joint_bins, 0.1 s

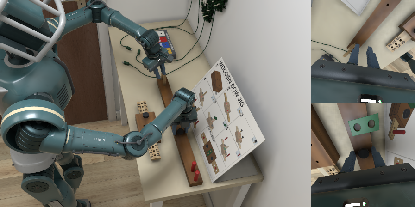R joints 64 6 -66 53 -122 90 -48, 566 -56 43, -1 0 -100, 100 0 -1, 43. L joints 81 42 -84 97 -109 82 -8, 533 188 152, 26 0 -97, -87 -44 -23, 21. Torso joints 501. Base. Camera 245 -873 1185, 16 65 -75, 98 -21 3

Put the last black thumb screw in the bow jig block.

128 128 128 128 128 128 128 99 126 130 133 126 126 128 159 49 128 128 128 128
